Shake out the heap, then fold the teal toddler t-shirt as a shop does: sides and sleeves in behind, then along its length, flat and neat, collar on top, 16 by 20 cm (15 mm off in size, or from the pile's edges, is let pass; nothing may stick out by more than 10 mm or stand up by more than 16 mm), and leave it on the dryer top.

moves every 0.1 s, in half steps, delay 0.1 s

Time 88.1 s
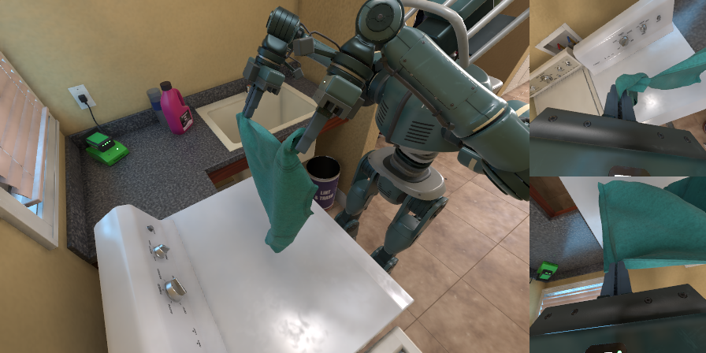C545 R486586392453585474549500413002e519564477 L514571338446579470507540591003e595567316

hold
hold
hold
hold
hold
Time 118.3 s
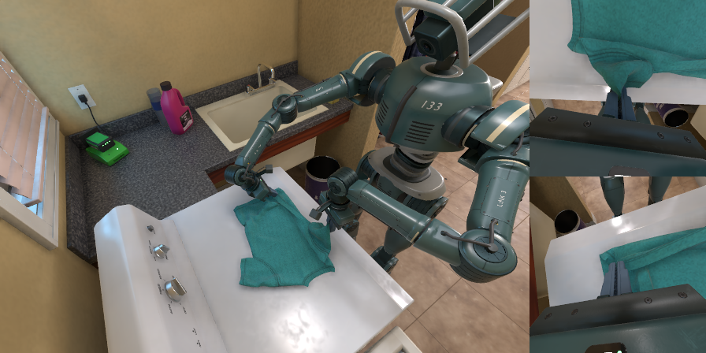C545 R500682405556579526544499410002e513615447 L542673358494600498464500593003e598619306

L471506482494500512500
L470506484495500513500
L472506484495500513500
L474508485496500511500
L474508485496500511500
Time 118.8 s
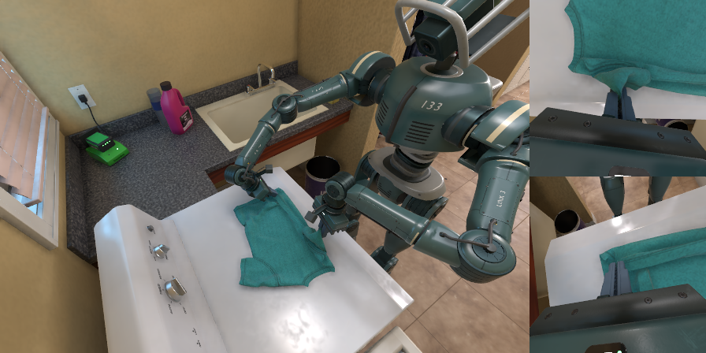C545 R500682405556579526544499410002e513615447 L534674354483598493464500593003e598619306

L475510487494500512500
L476510487494500512500
L477512489496500511500
L476512487496500511500
L476514487496500511500
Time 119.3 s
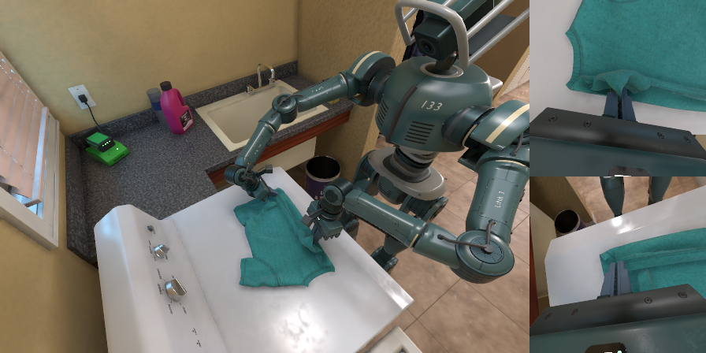C545 R500682405556579526544499410002e513615447 L527677350473596490464500593003e599621306

L476516487494500512500
L477514489494500510500
L486508493497500507500e498496500
Le502494498
hold
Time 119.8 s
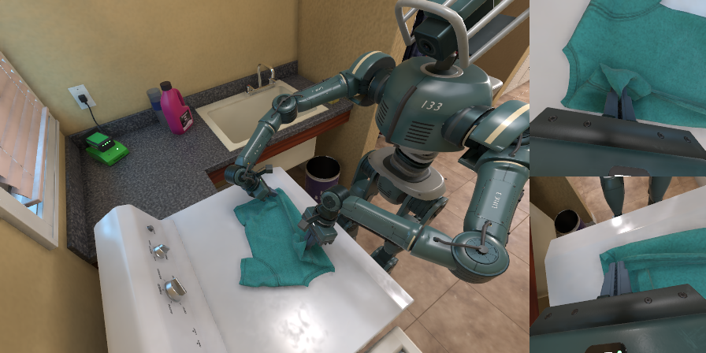C545 R500682405556579526544499410002e513615447 L522681347465593486464500593003e599621307

hold
hold
L502498502
R504494501499500504500 L512486508501500496500
R507488503497500507500 L522472515502498491500
R509484504496500509500 L529468520504498491500
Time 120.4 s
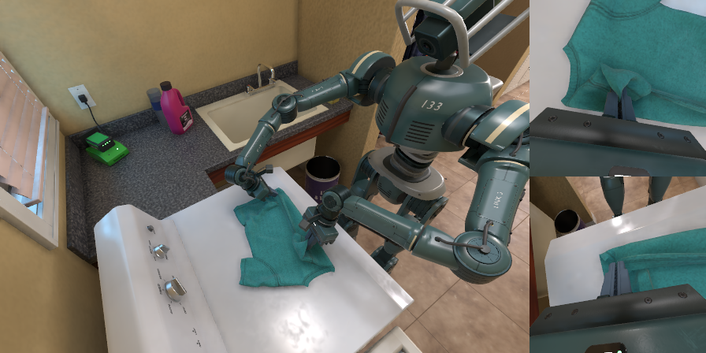C545 R501682405554580526544500410002e512613450 L524678348467594487464500593003e598620306

R511486504496500509500 L530472522504498491500
R511486504496500509500 L529476520502496491500
R509488504495500507500 L529478520502496489500
R509488504495500507500 L531482520504498489500
R511490504496500509500 L531484518504498491500
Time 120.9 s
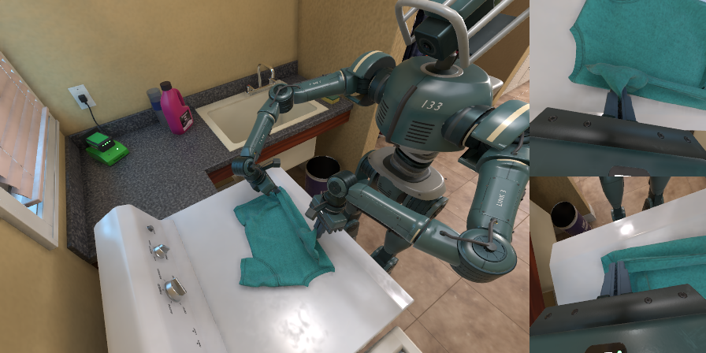C545 R504678406547585523544500410002e510609459 L532671354476596489462501592003e598617306

R511492504496500509500 L530488516502498491500
R511494504496500509500 L529490518502498491500
R510498506496500509500 L529494520502498491500
R512500506496500509500 L531496518502498491500
R512500506496500509500 L531500518505498493500
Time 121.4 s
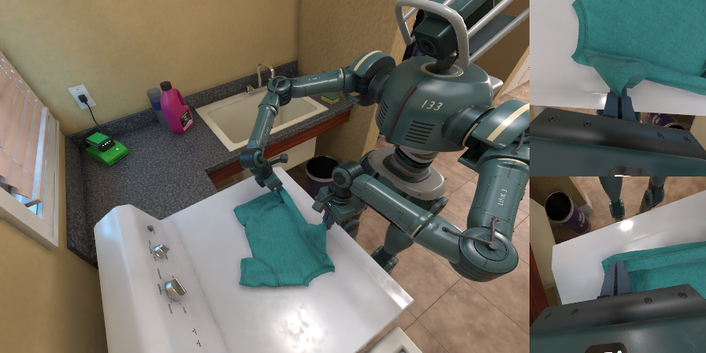C545 R507676408539590519544500410002e509606466 L540669359484598491460502592003e598617306

R511500504496498509500 L531502518505496493500
R511500504494498510500e498482519 L531506518504496491500
R513502505494500510500e501484520 L531510518505498493500e502502500
R514500507496500509500e501492522 L531512518505498493500e504500499
R513500505494498510500 L530512516505498493500e504506501
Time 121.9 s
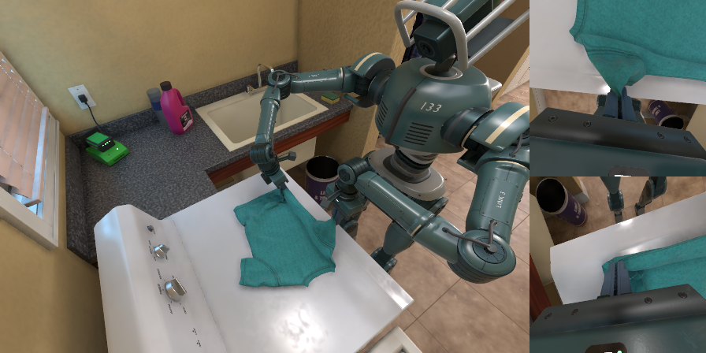C545 R510676409531594515544500410002e509602471 L549670363490599494458501591003e599618306

R513504505494498512500 L533520517505498493500
R512504506494500512500 L531520518505498493500
R512504506496500509500 L531524518505498493500
R513504505494498510500 L531526518503498493500
R513504505494498512500 L531530518503498495500
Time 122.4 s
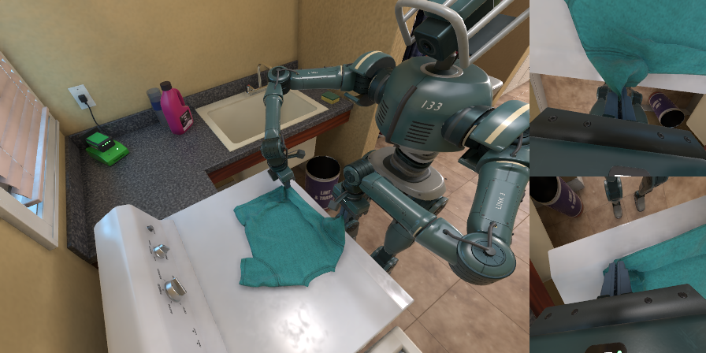C545 R514678411521597511545500411002e510602476 L557676368497600498456500590003e600623306

R514504507494500512500 L528530516503498495500
R509504504 L518520508
L507506503502500498500
L500500500
hold
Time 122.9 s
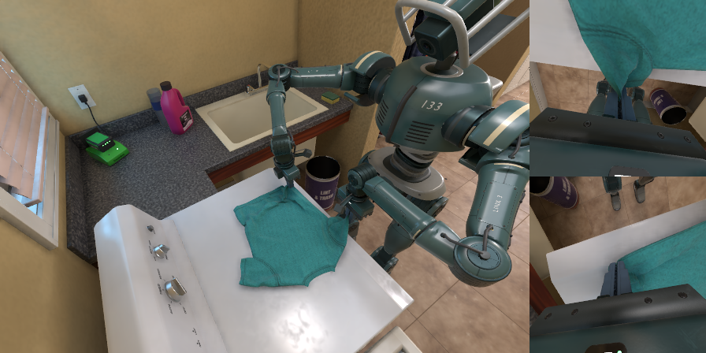C545 R516678412515598508545500411002e510601479 L562681371500600500455500589003e601626306

hold
hold
hold
R498498500502500498500 L489494496502498498500
R496498499501500496500 L478486493503498495500
R496498499503498495500 L473484490503500495500
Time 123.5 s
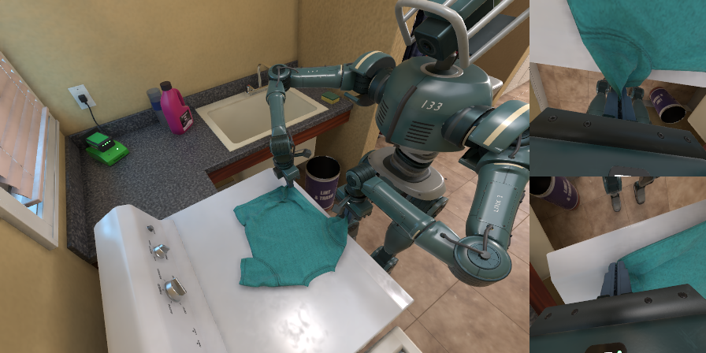C545 R516678411517598509545500411002e510601478 L560679370502600501455500589003e600625306

R496498499503498495500 L475486489503500495500
R495498497503500495500 L475486491503500493500
R493498497503500493500 L475488491503500493500
R494498499503500493500 L473490490503500495500
R494500499503500495500 L475492489505500495500
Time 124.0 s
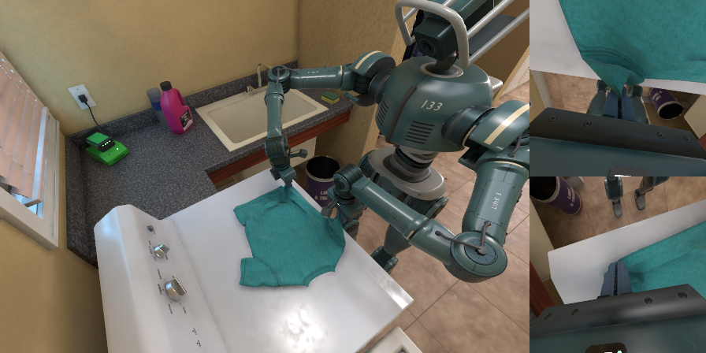C545 R514678411522597511545500411002e510602476 L553676367508600504455500589003e598623308

R493500497503500493500 L475494489505500493500
R493498497505500493500 L475496489503500493500
R493500497505500493500 L475498487503498493500
R491500496503500493500 L475498487505498493500
R489500496503500493500 L475498487505500493500
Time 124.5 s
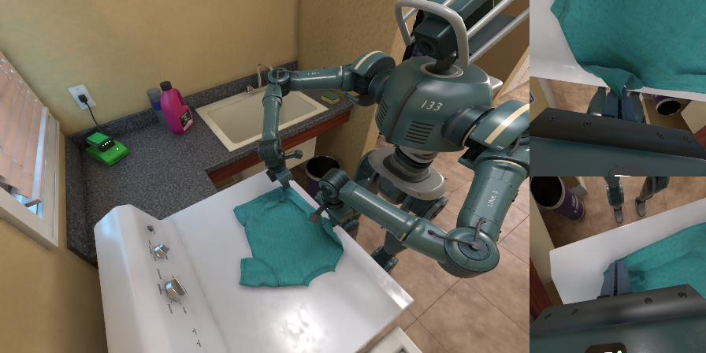C545 R512677410528595514545500411002e509603473 L546675364515599508454499589003e594622310

R491500496505500493500 L473500488505500493500
R491500496505500493500 L473500488505500493500
R488498494504502491500 L473500488505500493500
R488498494504502491500 L475498487504500491500
R489500496506502490500 L477498489504500491500
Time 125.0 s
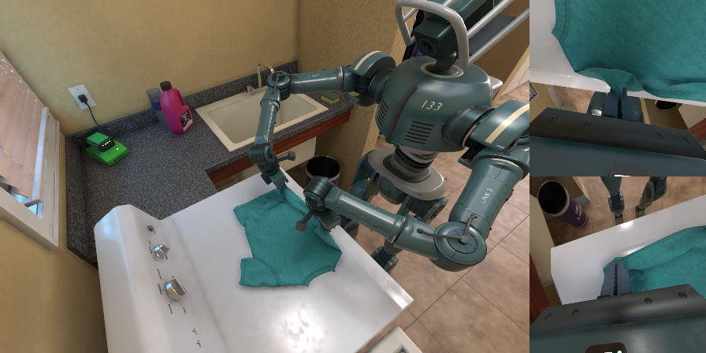C545 R509677409536592517544499410002e509605468 L539674361522597512454499589003e590621314

R489502496506500492500 L477500489505500493500
R490500494505500493500 L479500488505500493500
R489500496503500493500 L481500488503500493500
R489502496502500491500 L481500490503500493500
R491502496504500491500 L481504490503500495500
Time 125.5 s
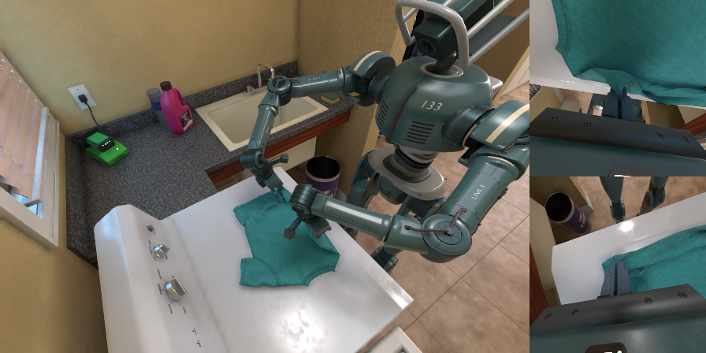C545 R506677408543588521544500410002e509607463 L533674358529594516455499589003e586620318

R491504496505500493500 L481506488505500495500
R491506496505500493500 L483508488505500493500
R489506496505500493500 L485508489503500493500
R489508496505500493500 L485510489503500495500
R491510496505500493500 L487510489503498495500
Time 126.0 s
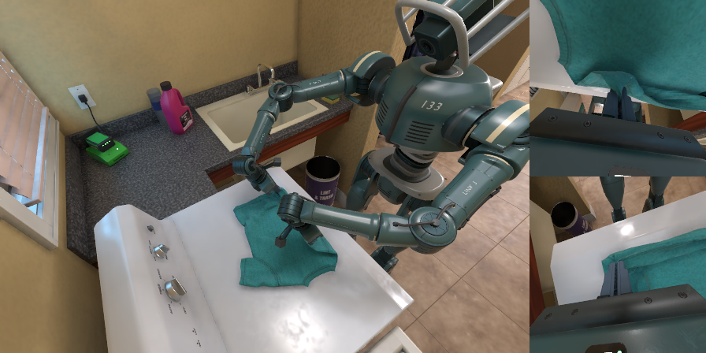C545 R503679407549584524544500410002e510610456 L528676355535592519455498589003e582621323

R491510496505500493500 L487512489503500495500
R491510496503500493500 L487514489501500496500
R491512496503500493500 L490514490501500496500
R491510498505500493500 L492514492503500495500
R495506497 L495508495
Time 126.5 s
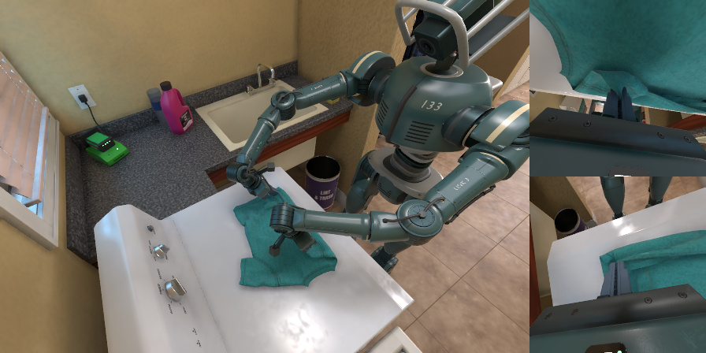C545 R501681406555579527544500410002e513614448 L525680352539590522454498589003e578621329

hold
hold
hold
hold
L498502498
R498502500 L495506495500500498500
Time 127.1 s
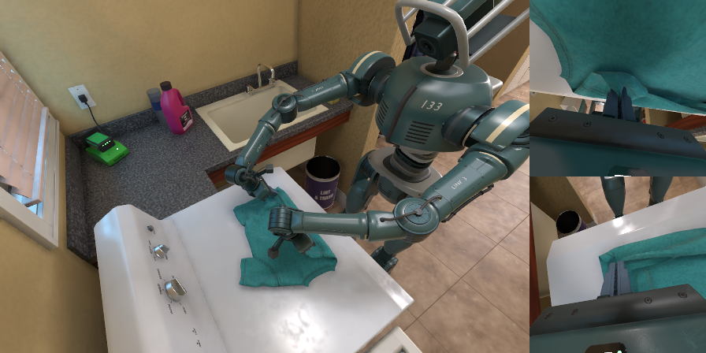C545 R501682405555579527544500410002e513615447 L525680352539589522454498589003e577621330

R496502501 L492510494
R496504501 L490510494
R496502499 L491510496
R498502498 L493508495
R498502498500500500510 L495506497500500500506
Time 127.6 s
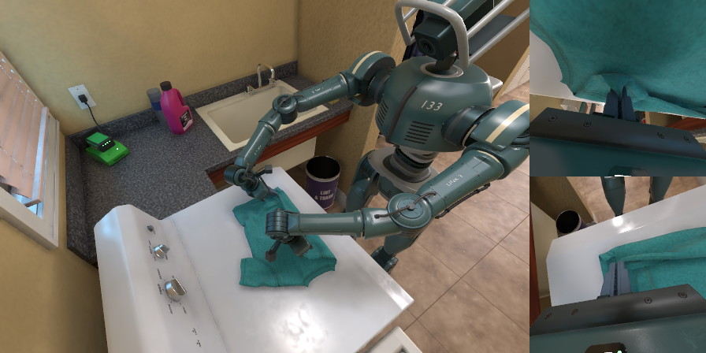C545 R500682405555579527544500410002e513615446 L523683351540589522454499589003e575621334

R498502500500500500507
hold
hold
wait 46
R500500500500500500508 L500500500500500500508
hold
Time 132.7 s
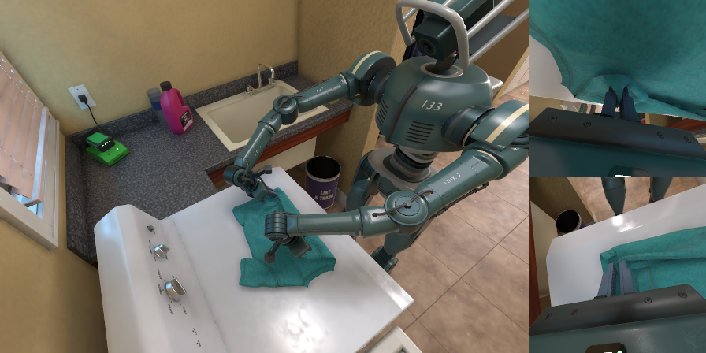C545 R500683405555579527544500410008e514615446 L523683350540589522454499589008e575621335

hold
hold
hold
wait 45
R500500500500500500508 L500500500500500500508
hold
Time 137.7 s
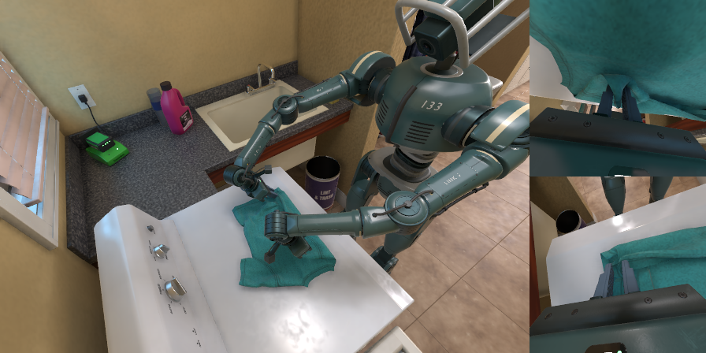C545 R500683405555579527544500410022e514615446 L523683350540589522454499589019e575621335

hold
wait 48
R500498498498500502500 L497502497498500502500
R498494498 L493502495497500505500
R494490499497500505500 L486500493495500507500
R491486498495500507503 L481500488494500510500
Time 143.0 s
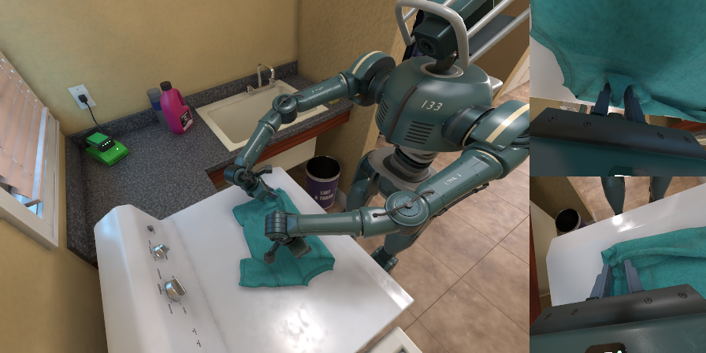C545 R499682405554580527544500410024e513614447 L522683350538590521454499589024e575621334

R489482496494500510500 L476502485493500514500
R489478496494500512500 L471502482491500516500
R487474497494500512500 L469502480490500519500
R485474495493500514500 L467500481488500519500
R485472495493500514500 L467500481488500521500
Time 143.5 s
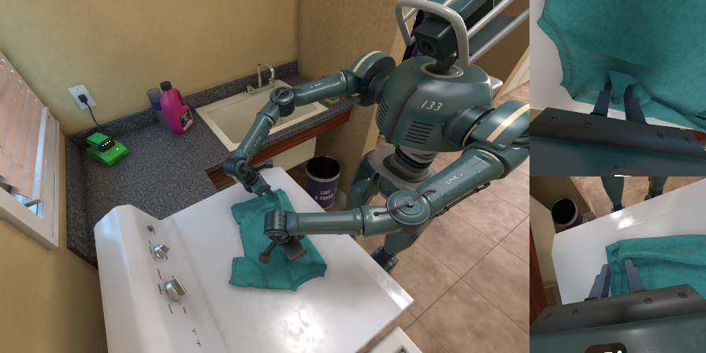C545 R496676404546586522544500410027e511608453 L514684345525596513454499589024e575619333

R485472495493500516500e495466522 L467500481488502521500
R483472496491500516500 L469500480488500521500
R483472496491500516503 L469500480488500519500
R483474498493500514500 L474500483489500517500
R485476495493500514500 L478498486491500516500
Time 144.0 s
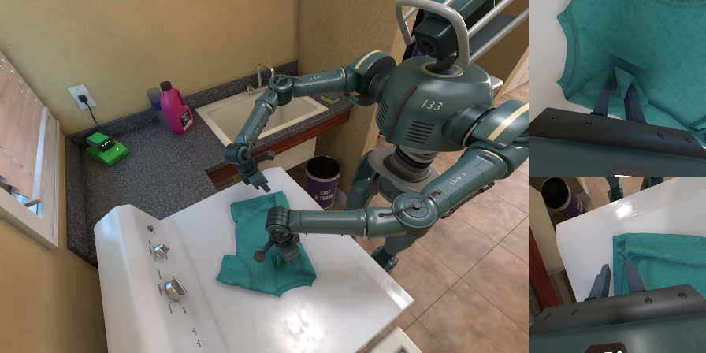C545 R492669403532593516544500410030e510601459 L506683340506600503455500589024e576618330

R485476497493500516500 L484494485491502514500
R487478497491500516500 L487488487492506512503
R483478498491500516500 L489480486494508512500
R483480498491500514500 L490474484494508510500
R483480498491500516500 L494466481492506510500
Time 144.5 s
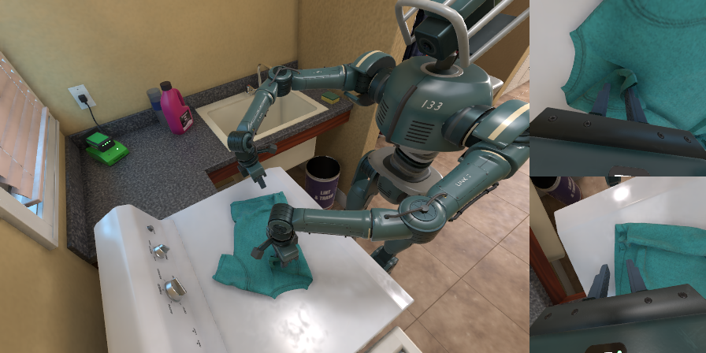C545 R487663403518598509544500410030e509596465 L502680336494600496459501591027e579615325

R484480500491500516503 L496460481492506510504
R484478500492500518500 L497454480494506510500
R482478500492500518500 L497448478494506510500
R482480500490500519500 L499444478494506510500
R481478498490500519500 L501442477496506509503
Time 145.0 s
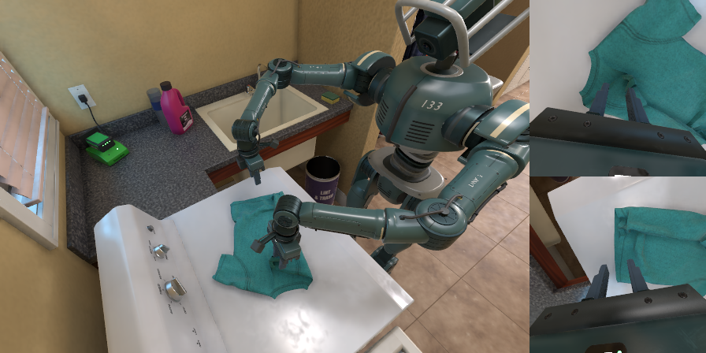C545 R483657403502600501544500410033e510592472 L501668331484598490464504593031e583609318

R482478500490500521500 L503440479495506507500
R482480500490500519500 L504442481495504507500
R488488501494500512500 L501464487497502505500
hold
hold
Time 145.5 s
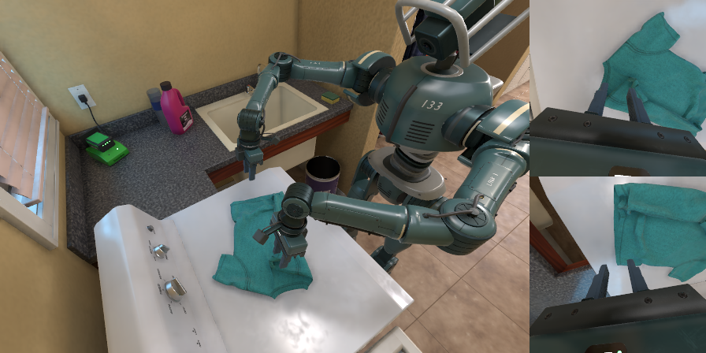C545 R479652403487599494544500410033e510589476 L501655326478597487467505594034e586604314

hold
R502504500500512498506 L507504503504502499497
R502508498500524498510 L511508502508504498494
R501512496500528498500e500498490 L514510499510504498500
R501512496499528496505e500498490 L515510501510504498497
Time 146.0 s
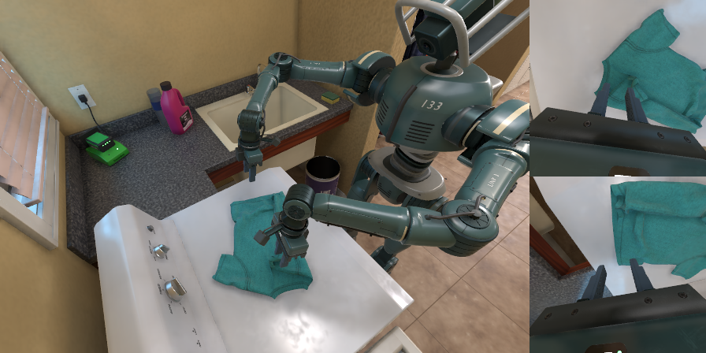C545 R479654402488599495533500406043e510590475 L502656326478597491469502595028e588605312

R501512496499530496500e500502490 L517512502510504498500
R501514496499532496505e499502488 L519512502511504495497
R501516496499532496500 L521514501511506495500
R501516494499532496505 L523514501512506497497
R501518496499534496500 L523514501512504497500
